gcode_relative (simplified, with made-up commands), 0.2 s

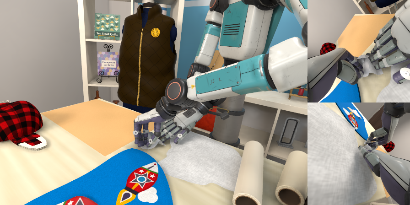R 273 147 759, 10 -12 -99, 95 30 6, 27, tips 55 104 75, 28 140 92, 5 151 96, -18 141 93, -39 120 81. L 409 207 794, 11 11 -99, -67 74 1, 3, tips 15 -40 120, 21 -58 122, 4 -58 123, -12 -55 119, -28 -56 107. Camera 481 741 1122, -15 -93 -32, -99 14 6

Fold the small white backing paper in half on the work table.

T1 G91 G1 X-0.1 Y0.0 Z0.0 A0.0 B0.0 C0.0 S12.1
T1 M100 (index) -0.8 0.9 -0.8
T2 G91 G1 X0.5 Y-0.2 Z7.6 A0.0 B0.0 C0.0 S6.6
